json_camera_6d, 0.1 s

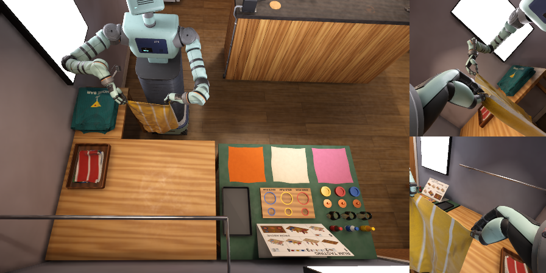R -425 -193 1196, 50 43 75, 8 84 -54, 0, tips 13 37 102, 16 45 105, 4 43 103. L -194 -184 1206, -51 30 81, 86 26 44, 0, tips 13 -36 103, 17 -46 105, 4 -43 103. Base. Camera 1495, 4 -37 -93
{"right": {"position": [-0.425, -0.193, 1.196], "rotation": [0.864, -0.331, -0.379, 0.084, 0.838, -0.539], "gripper": 0.000, "thumb": [0.013, 0.037, 0.102], "index": [0.016, 0.045, 0.105], "middle": [0.004, 0.043, 0.103]}, "left": {"position": [-0.194, -0.184, 1.206], "rotation": [0.081, -0.919, 0.386, 0.859, 0.261, 0.441], "gripper": 0.000, "thumb": [0.013, -0.036, 0.103], "index": [0.017, -0.046, 0.105], "middle": [0.004, -0.043, 0.103]}, "base": [0.000, 0.000, 0.000]}

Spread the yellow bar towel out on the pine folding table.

{"right": {"position": [-0.427, -0.181, 1.220], "rotation": [0.866, -0.326, -0.378, 0.084, 0.842, -0.533], "gripper": 0.000, "thumb": [0.015, 0.050, 0.096], "index": [0.016, 0.035, 0.100], "middle": [0.004, 0.042, 0.102]}, "left": {"position": [-0.196, -0.174, 1.230], "rotation": [0.069, -0.917, 0.392, 0.860, 0.254, 0.443], "gripper": 0.000, "thumb": [0.015, -0.050, 0.097], "index": [0.017, -0.035, 0.101], "middle": [0.004, -0.041, 0.102]}, "base": [0.000, 0.000, 0.000]}
